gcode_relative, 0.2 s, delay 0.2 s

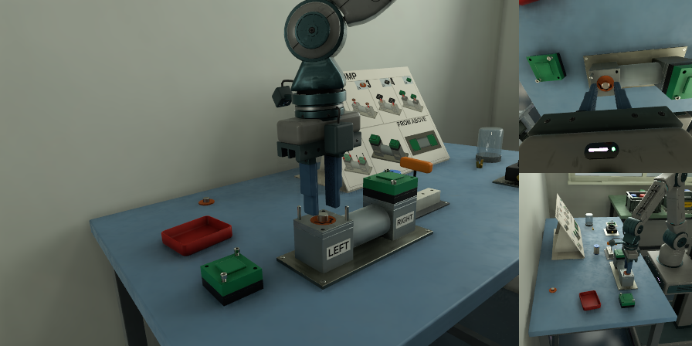R 405 235 95, 0 -1 -100, 2 -100 1, 31. Base. Camera 44 563 275, 82 -51 -26, -55 -83 -6

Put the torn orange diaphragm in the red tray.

G91 G1 X0.2 Y-0.9 Z-1.9
